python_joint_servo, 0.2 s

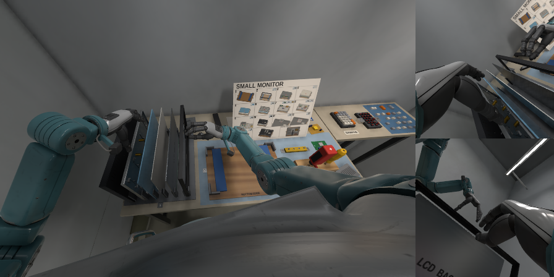R joints 28 2 0 42 116 -90 -113, 465 -46 232, 18 95 -26, 5 26 96, 16, tips 15 31 124, 21 62 126, 4 62 125. L joints 28 30 -28 124 30 -82 20, 460 142 312, 16 -7 -98, -89 42 -17, 96, tips 15 12 123, 21 -106 124, 4 -106 125. Torso joints 475. Base. Head -16 54. Camera 95 -19 714, 56 -16 -81, -27 -96 0
right.servo_j([0.497, 0.039, -0.006, 0.728, 2.021, -1.573, -1.978])
right.gripper.move(0.016)
right.move_thumb(0.015, 0.031, 0.124)
right.move_index(0.021, 0.062, 0.126)
right.move_middle(0.004, 0.062, 0.125)
left.servo_j([0.490, 0.528, -0.494, 2.166, 0.527, -1.424, 0.353])
left.gripper.move(0.096)
left.move_thumb(0.015, 0.012, 0.123)
left.move_index(0.021, -0.106, 0.124)
left.move_middle(0.004, -0.106, 0.125)
torso.move(0.475)
base.move(0.000, 0.000, 0.000)
head.move(-0.272, 0.951)

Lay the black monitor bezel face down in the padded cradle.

right.servo_j([0.500, 0.030, -0.008, 0.720, 2.015, -1.566, -1.985])
right.move_index(0.021, 0.063, 0.125)
